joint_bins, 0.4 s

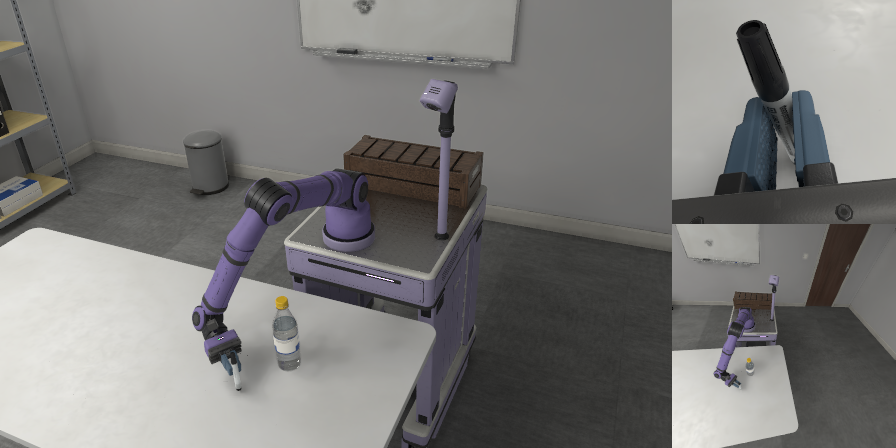R joints 1 64 -23 97 -70 -85 -153, 919 -101 917, 51 81 -29, 85 -53 -1, 14. Camera 1875 779 2128, -75 -41 -52, -45 89 -5

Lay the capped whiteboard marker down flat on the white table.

105 110 122 123 123 160 153 20
